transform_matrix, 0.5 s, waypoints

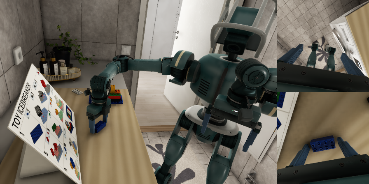R 455 -403 32, -1 0 -100, -100 -10 1, 82. L 438 79 222, 0 0 -100, 0 -100 0, 110. Base. Camera 957 57 562, -78 -43 -45, -53 84 12
right matrix: 0.096 -0.995 -0.007 0.455 -0.995 -0.096 -0.002 -0.403 0.001 0.007 -1.000 0.032; gripper: 0.082
left matrix: 1.000 0.000 0.001 0.438 0.000 -1.000 0.000 0.079 0.001 0.000 -1.000 0.222; gripper: 0.110
base: 0.000 0.000 0.000

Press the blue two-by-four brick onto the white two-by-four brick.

right matrix: 0.096 -0.995 -0.006 0.455 -0.995 -0.096 -0.002 -0.404 0.002 0.006 -1.000 0.032; gripper: 0.054
